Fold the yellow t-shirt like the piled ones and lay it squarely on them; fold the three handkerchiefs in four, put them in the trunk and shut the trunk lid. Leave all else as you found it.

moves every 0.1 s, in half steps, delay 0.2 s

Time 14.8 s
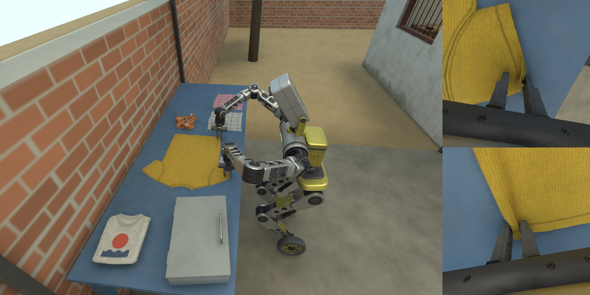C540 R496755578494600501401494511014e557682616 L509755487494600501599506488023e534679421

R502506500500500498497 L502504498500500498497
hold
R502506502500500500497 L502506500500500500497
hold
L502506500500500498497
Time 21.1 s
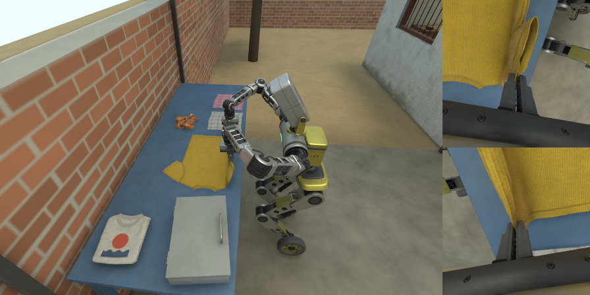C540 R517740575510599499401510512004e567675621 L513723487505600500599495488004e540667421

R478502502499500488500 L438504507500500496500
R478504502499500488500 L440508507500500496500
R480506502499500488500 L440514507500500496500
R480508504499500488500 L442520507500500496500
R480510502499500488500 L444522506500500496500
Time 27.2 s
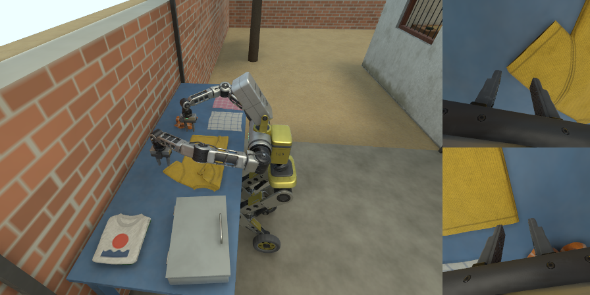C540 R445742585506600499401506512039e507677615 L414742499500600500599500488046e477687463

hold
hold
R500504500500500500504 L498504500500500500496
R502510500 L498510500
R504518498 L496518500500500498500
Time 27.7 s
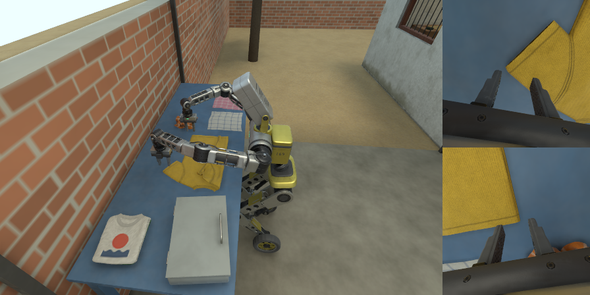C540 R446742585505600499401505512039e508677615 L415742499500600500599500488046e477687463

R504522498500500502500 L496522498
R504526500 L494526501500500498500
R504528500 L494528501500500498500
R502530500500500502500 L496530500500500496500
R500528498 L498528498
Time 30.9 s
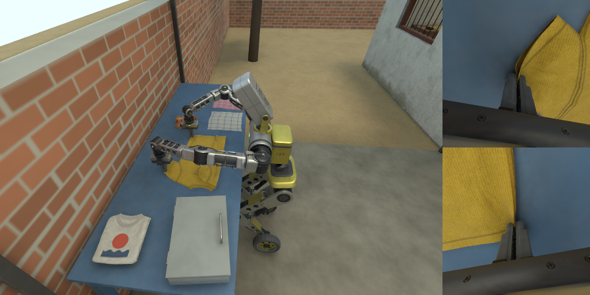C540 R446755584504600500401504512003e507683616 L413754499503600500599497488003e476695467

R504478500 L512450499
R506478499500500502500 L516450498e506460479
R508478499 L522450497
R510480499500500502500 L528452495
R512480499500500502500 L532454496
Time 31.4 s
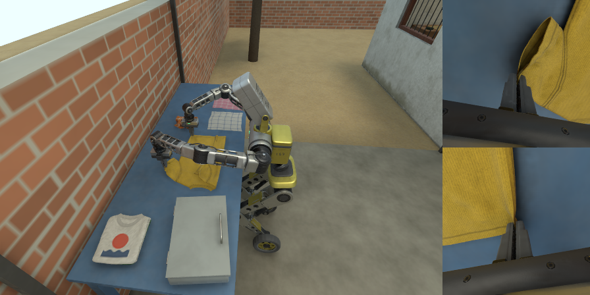C540 R447750584503600500401503512003e508680617 L416744498503600499599497488003e477688463

R514480498500500504500 L536456496500500502500
R514482498500500504500 L540458495
R514484498501500506500 L544462495500500502500
R516486498501500506500 L548466494500500502500e521466457
R518486498501498508500e522484514 L550468494500500504500e523466457
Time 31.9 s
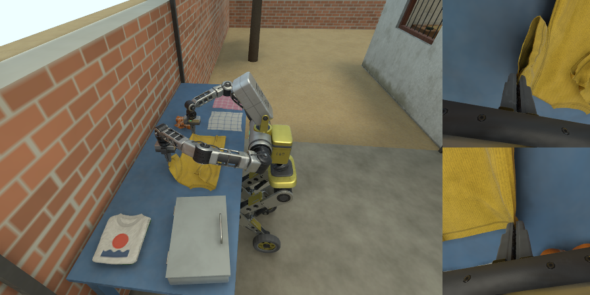C540 R450745584500600500401500512003e512677620 L425731497501600499599499488003e480678452

R520486498501500508500 L552472494e523472457
R520488498501500510500 L554476494502500504500e523476457
R520492500501500510500 L558482493500500504500
R522494497501500512500 L560486493500500504500
R522494497501500512500 L558490493500500504500
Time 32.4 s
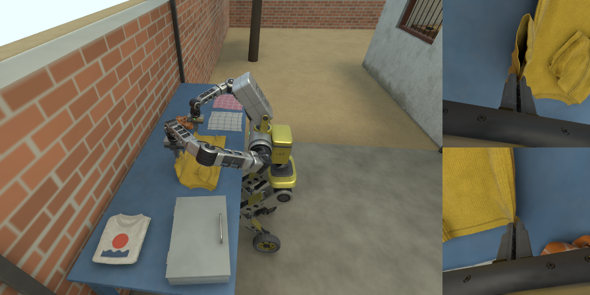C540 R455741583493600501401492511003e518674623 L438723496498600500599502488003e486670440

R522496497501500512500 L558494493501500506500
R520498498501500512500 L558498493501500506500e524486467
R520502498502500514500 L560504493501500506500e525488469
R520504500502500514500 L558510493501500506500e523492469
R520504500502500514500 L556514493501500506500
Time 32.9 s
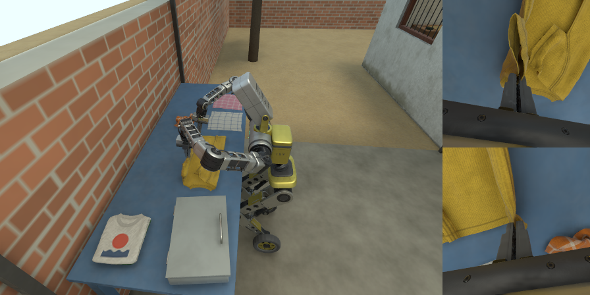C540 R461740582481598502402481511003e525673628 L454721494492600501599508489003e492667430

R520506498502500514500 L554518494501500506500
R520508498502500514500 L552520494501500506500
R518510498502500514500e516518514 L548524494501500506500
R516512498501500512500e514524516 L544530495500500504500
R514514498501500512500 L540534495500500504500
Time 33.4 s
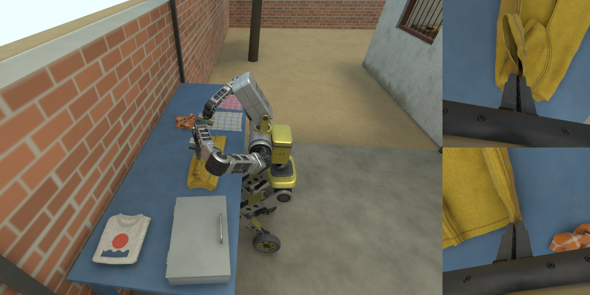C540 R467741582468595504406468511003e531675633 L469725492486599501598514489003e498666422

R512514499501500512500 L538536496500500504500
R512516499501500510500 L534540496500500504500e501502494
R512518499501500508500 L528544497500500504500
R510520499501500506500 L524546499500500504500
R506520499501500506500e503520508 L520546498
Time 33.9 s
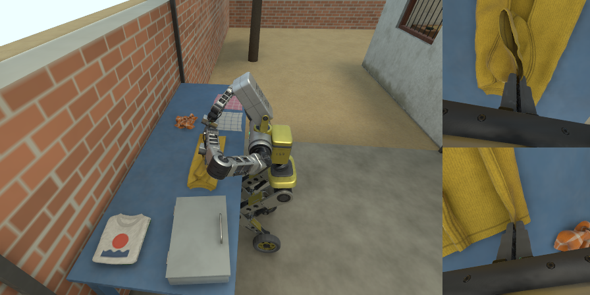C540 R470745581458591505410458510003e534679636 L480734491482598502598518489003e499667419

R504518500e501522508 L514544498500500502500
R504516500500500502500e499520506 L508540499
R502512500500500502500 L504532500
R500510500 L502524500
L500512500
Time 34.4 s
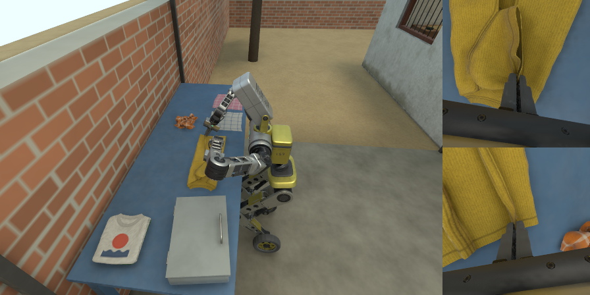C540 R472750581454589505412454510003e534684638 L485746490480598502597521489003e496670420

hold
hold
R500500500
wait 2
R504500500500500498538 L502500500500500498537
R506502499500500496500 L506502499500500496500
R510502499499500492500 L508502499499500494500
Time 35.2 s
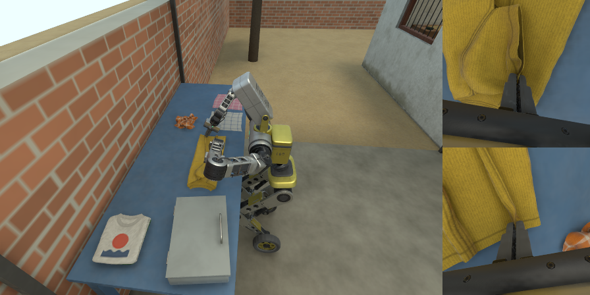C540 R472751581454589505412454510003e534684638 L485749490480598502597520489003e495672421

R514504498499500488500 L510502499499500490500
R516504498498500486500 L512502499499500488500
R516502498498500484500 L516502498499500488500
R518502498498500484500 L516502498499500488500
R520500498498500484500 L516500498498500486500
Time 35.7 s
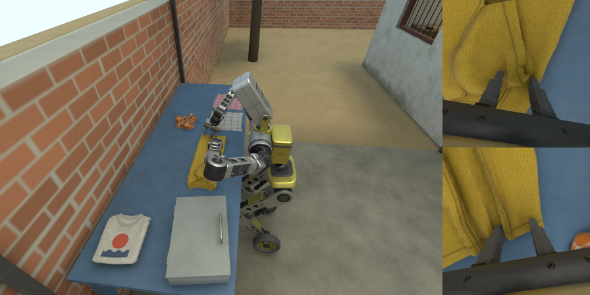C540 R476752581463593504408463511041e534684638 L488750490488599501599512489040e495673421

R522498497498500484500 L518498498498500486500
R522496497498500484500 L518498498498500486500
R520496498498500484500 L518498498499500488500
R518496498498500484500 L516496498499500488500e502496500
R514492498498500484500 L512490501499500490500
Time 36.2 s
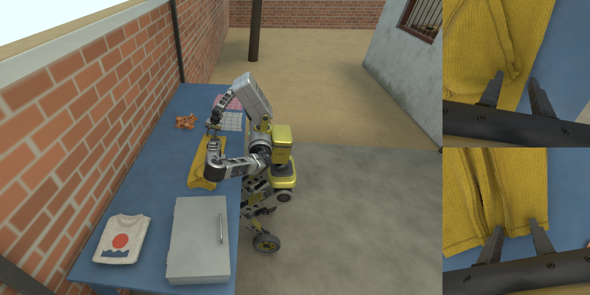C540 R481751580477597503403477511041e534683637 L492749489500600500599500489040e494674421

R508486501498500484500 L508482503499500492500
R504474502498500486500 L504474504
R504464504498500486500e499480492 L503468506
R500460504499500488500 L501468508
R498460504499500490500 L501468508
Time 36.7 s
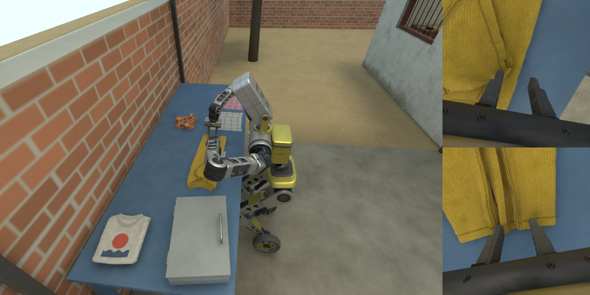C540 R484747580491600501401491512041e533681636 L495745490507600499599493489040e495672421

R498464504499500492500 L501470506
R498468504501500494500 L503472506
R496476504502500496500 L501480506
R496482502500500496500 L500486504
R498490500 L500492502
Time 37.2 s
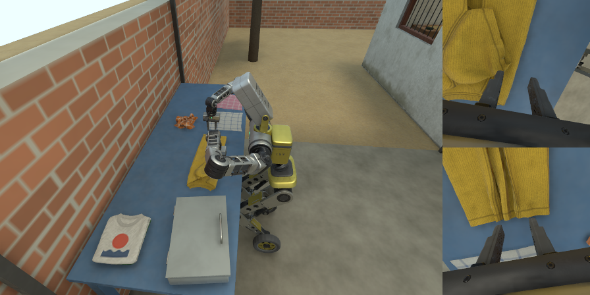C540 R484737581499600500401499511041e533677635 L495737492507600499599493489040e496669422

hold
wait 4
B499500499
B499500498
B500500496
B500500494
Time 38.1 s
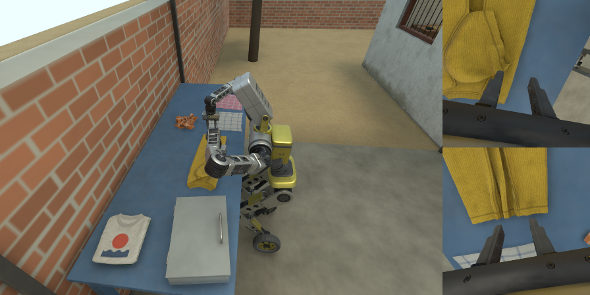C540 R483735581500600500401500512041e532677634 L495735492507600499599493489040e497668422

B500500492
L500500500 B500500491
B500500490
B500500488
B500500487
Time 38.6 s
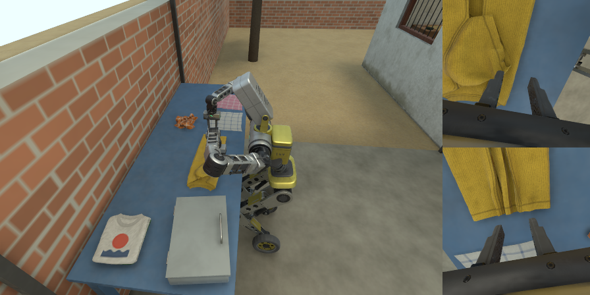C540 R485735584500600500401500514041e535677635 L495735494507600499599493486040e494668424

B500500486
B500500485
B500500484
B500500484
B500500483
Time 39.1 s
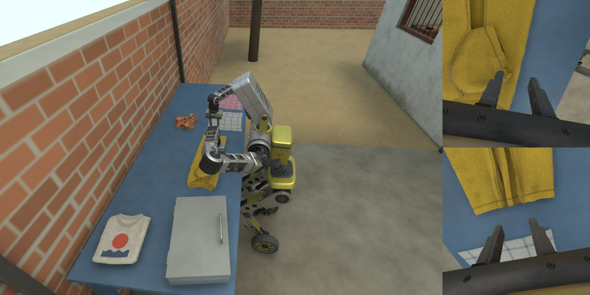C540 R489735588500600500402500519041e541677637 L494735498507600498598493481040e490668428

B500500482
B500500482
B500500483
B500500483
B500500483
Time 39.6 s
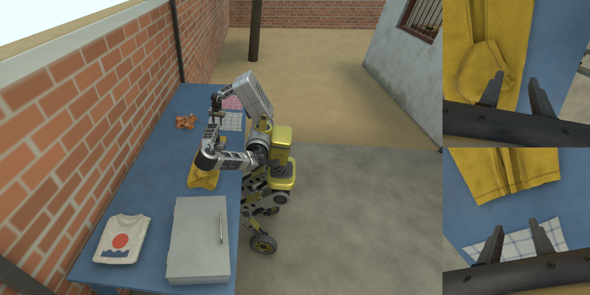C540 R494735593500600500403500525041e549677638 L493735503507600498597493475040e484668433

B500500483
B500500484
B500500485
B500500486
B500500487
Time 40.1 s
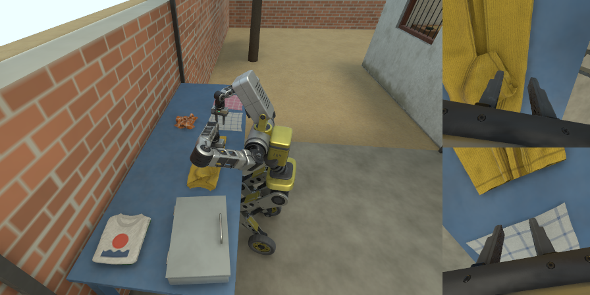C540 R499735597500600500405500531041e557677639 L492735508506600498595493469040e479668438

B500500488
B500500489
B500500491
B500500493
B500500494
